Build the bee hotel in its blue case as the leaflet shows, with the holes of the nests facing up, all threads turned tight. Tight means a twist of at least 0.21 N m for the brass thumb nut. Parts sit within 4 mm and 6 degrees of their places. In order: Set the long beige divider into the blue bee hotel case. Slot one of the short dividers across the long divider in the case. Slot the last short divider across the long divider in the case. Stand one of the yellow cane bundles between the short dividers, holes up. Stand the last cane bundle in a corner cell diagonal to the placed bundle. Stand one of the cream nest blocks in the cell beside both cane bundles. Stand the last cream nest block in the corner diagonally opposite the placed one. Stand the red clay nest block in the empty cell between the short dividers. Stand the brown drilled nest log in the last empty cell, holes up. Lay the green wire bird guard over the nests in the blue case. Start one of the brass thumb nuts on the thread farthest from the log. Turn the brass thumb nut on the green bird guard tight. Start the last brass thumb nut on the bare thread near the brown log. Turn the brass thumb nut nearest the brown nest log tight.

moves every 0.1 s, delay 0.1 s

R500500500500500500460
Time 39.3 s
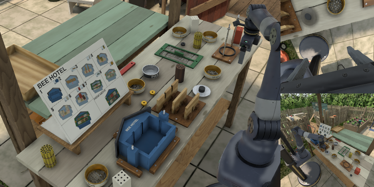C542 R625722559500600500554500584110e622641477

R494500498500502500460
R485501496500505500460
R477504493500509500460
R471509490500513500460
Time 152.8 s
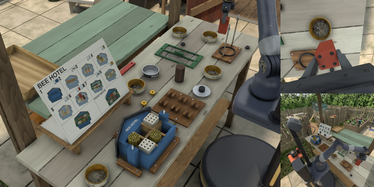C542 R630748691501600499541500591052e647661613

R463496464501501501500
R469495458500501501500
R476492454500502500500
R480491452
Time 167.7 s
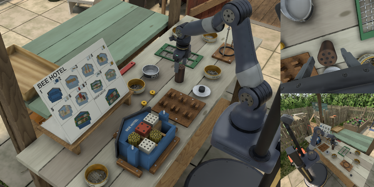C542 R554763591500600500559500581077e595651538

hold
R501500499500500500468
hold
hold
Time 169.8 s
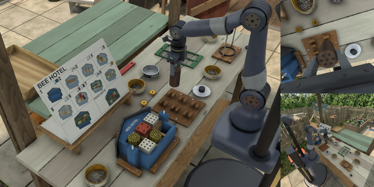C542 R541738551500600501556499583051e606641514

R489480453
R490476455499499500500
R491472459499498500500
R491469461
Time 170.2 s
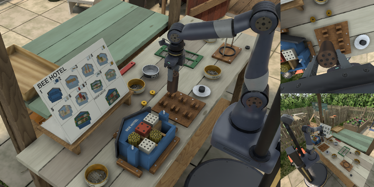C542 R536729531501600501554499584051e611640507

R490470459499498501500
R489475457
R489486454500499500500
R488497453500498500500
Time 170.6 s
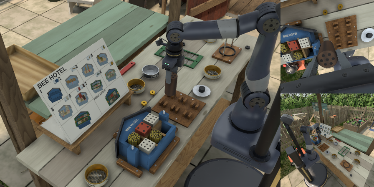C542 R531718512500600501552499585051e614640504

R488509453
R489518455499499500500
R491526461499499500500
R492530468
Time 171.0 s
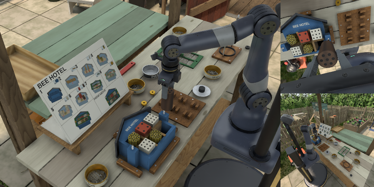C542 R526723491500600501550499586051e608640501

R495530478500499500500
R497529487
R499524494
R500517498
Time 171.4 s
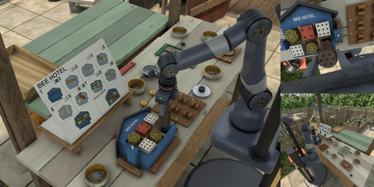C542 R524736482501600501549499587051e600642498

R501508500
hold
hold
hold
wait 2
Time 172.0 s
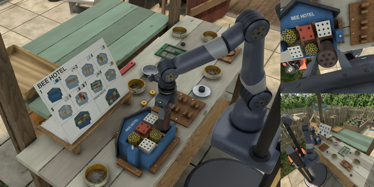C542 R524739482500600501549499587051e598643497

R501499502
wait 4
R501500501
R501502501
R500504500
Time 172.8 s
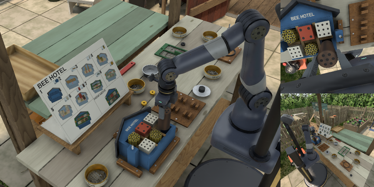C542 R524740482500600501549499587051e598643497

R500505500
R501505501
R502504501
R501504501
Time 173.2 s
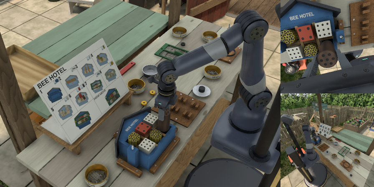C542 R524742482500600501549499587051e597643497

R501504501
hold
hold
hold
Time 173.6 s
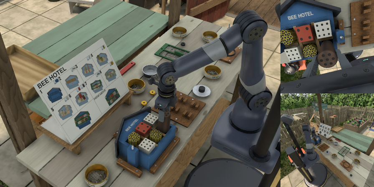C542 R524744482500600501549499587051e596644497

R501504500
R501510501
R501516501
R500520501500500501500
R501522500
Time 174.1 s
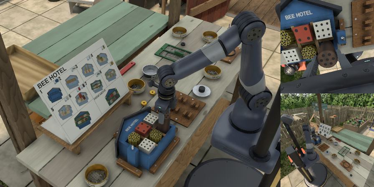C542 R524748482500600501549499587051e594644497

R501521500
R501519501
R500516501
R501512500
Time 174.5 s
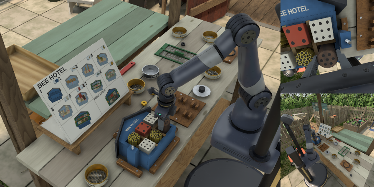C542 R524758482500600501549499587051e589646495

R501508500
R501503501
hold
hold
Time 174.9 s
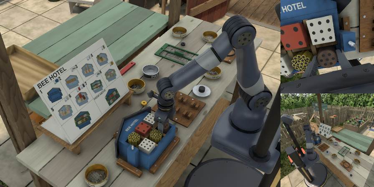C542 R524762482500600501549499587051e587647495

R501499501500500500510
R501499500500500500505
hold
hold
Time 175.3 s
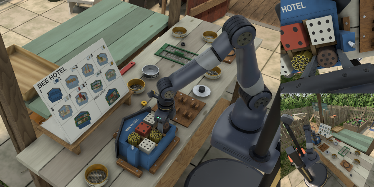C542 R524762482500600501549499587059e587647495

R501493501
R501483501
R501474503
R502468506
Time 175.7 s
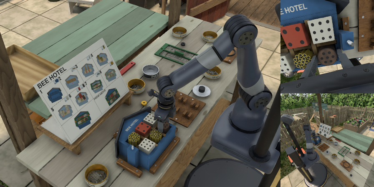C542 R524758482500600501549499587056e589646495

R505471515500498500500
R509479530500495500500
R512487543500492500528
R512492549500490500500
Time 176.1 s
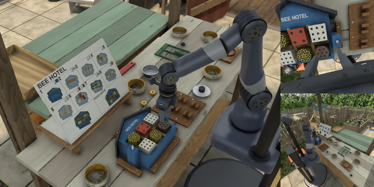C542 R526747489500600501546499589056e598643499

R512496551500488500500
R512498553500487500500
R512501553500487500500
R511503552501486500500
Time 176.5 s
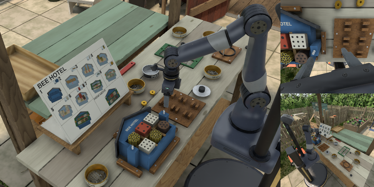C542 R531744512499600500530500595084e604641505

R511504552501485500500
R511506553501485500500
R512507553501485500500
R513508552501484500500
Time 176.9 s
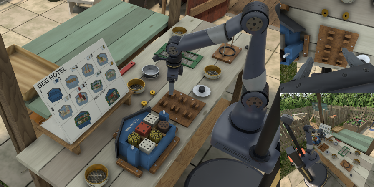C542 R536746534499600500508500600084e604642510

R513509551500484500500
R514509552500484500500
R515509551501484500500
R514508551501484500500
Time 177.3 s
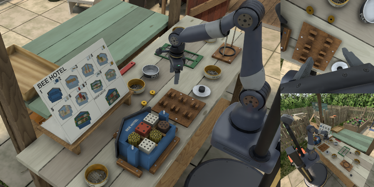C542 R542750557499600499484501599084e601643518

R514508551501484500500
R513509551501484500500
R512509552501484500500
R510508553501484499500
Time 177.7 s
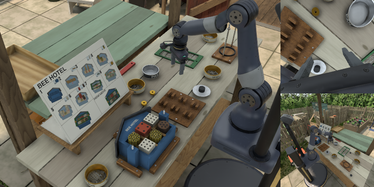C542 R548754579499600499460500592084e598647530

R508507553501484499500
R507507551501485500500
R508507551501486500500
R508506552501486500500
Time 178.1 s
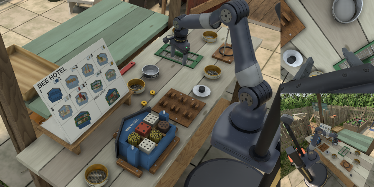C542 R552757603500600499440501580084e594654544

R507506552500486500500
R508507552500487500500
R509508550501488500500
R510508548501489500500
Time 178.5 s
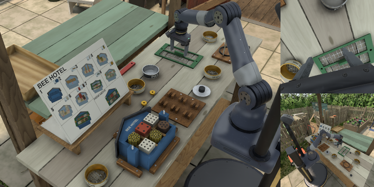C542 R555761626500600499424501565084e592666559

R509508543501492500500
R507509536501495501500
R505509526501497501500
R504510517
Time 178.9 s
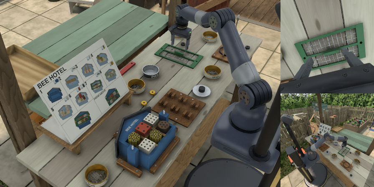C542 R559765645500600499416501555084e592679572

R503508510
hold
R501500500
hold
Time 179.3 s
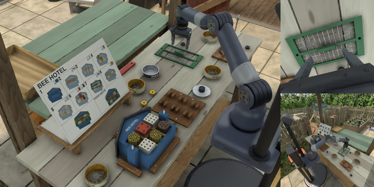C542 R560768650500600500416500554084e592685576

hold
hold
hold
R500499497
hold
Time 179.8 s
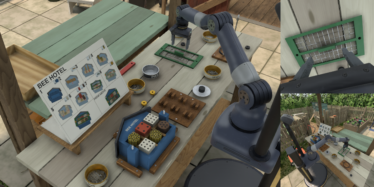C542 R560768650500600500416500554084e592685576

R500498498
hold
hold
R500506499500501500500
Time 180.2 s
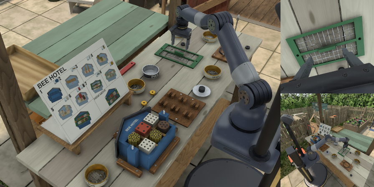C542 R560768650500600500416500554084e592684575

R500513498
R500519498500501500500
R500521498
R500521498
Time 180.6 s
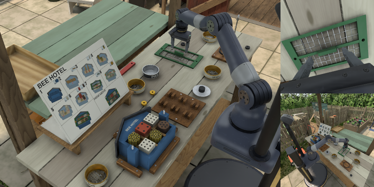C542 R560775649500600500417500555084e591686576

R500517499
R501512500
R501508499
hold
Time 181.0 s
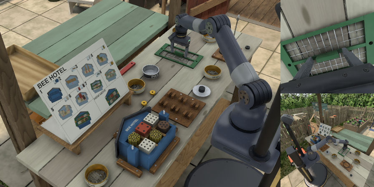C542 R560782649500600500417500555084e591689578

hold
R501499500500500500469
hold
hold
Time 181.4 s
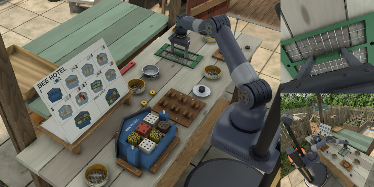C542 R560783649500600500417500555076e591690578

hold
hold
R500499499
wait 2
R499489494500499500500
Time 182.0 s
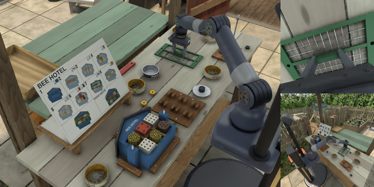C542 R560783649500600500417500555059e591690578

R497480488500498500500
R493476476500495500500
R489479464500492500500
R485480455500490500500
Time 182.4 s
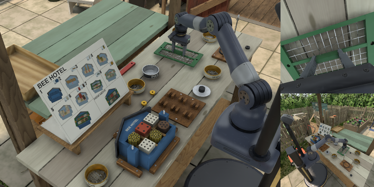C542 R558776644500600500415500552059e590683573

R485482451500490500500
R485483449500489500500
R485484450499488500500
R485484450499488500500
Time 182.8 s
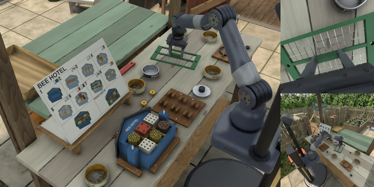C542 R551769624500600500407500538059e589668560

R485484450500487500500
R486483450500487500500
R486483450500487500500
R487484450499486500500
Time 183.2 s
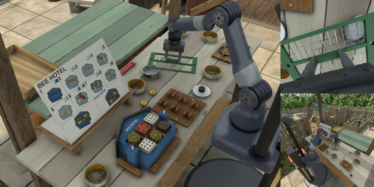C542 R544762602500600501402500519059e589657545

R487484450499486500500
R487485450499486500500
R488486450500486500500
R488487449500486500500
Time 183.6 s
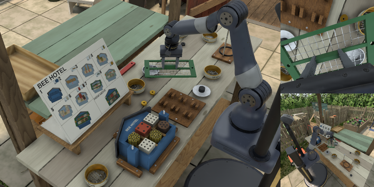C542 R538755580501600500400501498059e591650532

R488487449499485500500
R488488449499485500500
R488489449500486500500
R487489449500486500500
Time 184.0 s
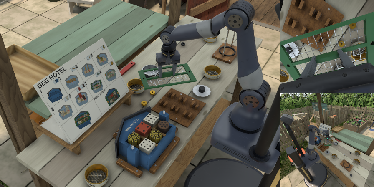C542 R532750557501600501403501475059e594646520

R487489450499486500500
R486489450499486501500
R485489450499486501500
R485489450499486500500
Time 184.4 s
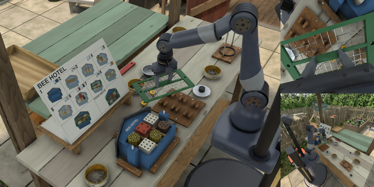C542 R526745535500600501411501455059e596644512

R485489450500487500500
R485491450500488500500
R485494449499488500500
R485497449499488500500
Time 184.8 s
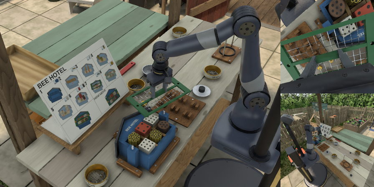C542 R519741512501600501422501438059e594644505

R486499449499488500500
R487501451499489501500
R488504455499491501500
R489506461500493500500
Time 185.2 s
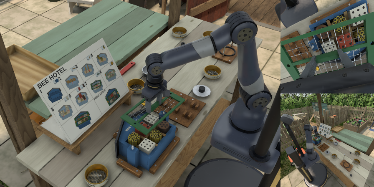C542 R512741490500600501434501425059e589646498

R492508469500494500500
R495509478
R497509487499498501500
R499505494
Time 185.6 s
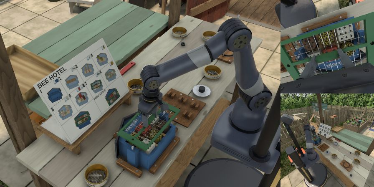C542 R508745475500600501441501419059e583650493

R501501499500500500500
hold
hold
hold
hold
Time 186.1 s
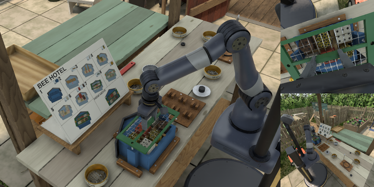C542 R507746473500600501442500419059e582650492

R501500501
R501500502
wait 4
R501500500
R501502500499500499500
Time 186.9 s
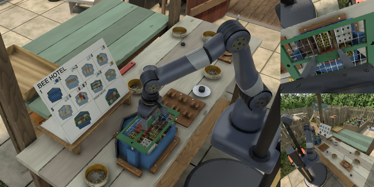C542 R507746474500600501442501419059e582650492

R501504500
R501505500
R501505500
R501504501
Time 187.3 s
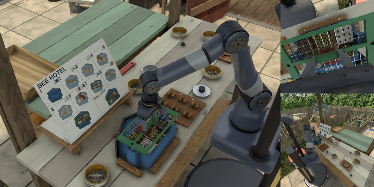C542 R507748474501600500442500419059e581651492

R501504501
R501505501
R501505500
R501505500
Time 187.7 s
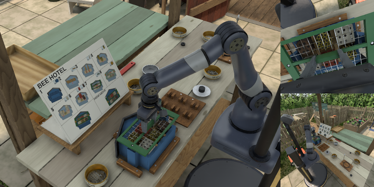C542 R507751474501600500442500419059e580651492

R501504500
R501504501
R501505501
hold
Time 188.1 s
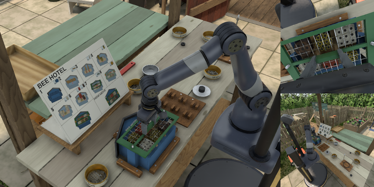C542 R507753473501600500442500419059e579652491

hold
R501500500500500500513
R501498500
R501489501
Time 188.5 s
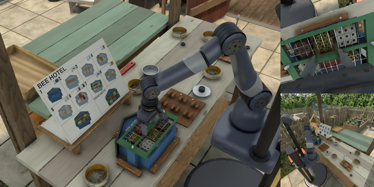C542 R507754473501600500442500419064e578652491

R501479502
R502476509
R502479518500500500478
R502487532
